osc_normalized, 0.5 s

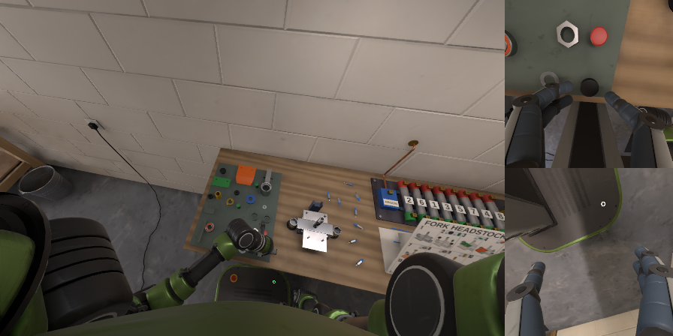R 32 -206 538, 8 -3 -100, 95 -29 9, 126, tips 0 -75 146, 12 74 147, -12 74 147. L 236 -15 882, 0 0 -100, -12 -99 0, 46, tips 0 32 146, 12 -31 147, -12 -31 147. Base. Camera 100 6 1727, 53 4 -84, 8 -100 0

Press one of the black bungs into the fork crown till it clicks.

[0.000, 0.000, 0.000, 0.000, 0.000, 0.000, -1.00, 0.000, 0.000, 0.000, 0.000, 0.000, 0.000, 0.000, 0.000, 0.000, -0.011, -0.001, -0.153, 0.000, 0.000, 0.000, 0.26, 0.000, 0.000, 0.000, 0.000, 0.000, 0.000, 0.000, 0.000, 0.000, 0.000, 0.000, 0.000]
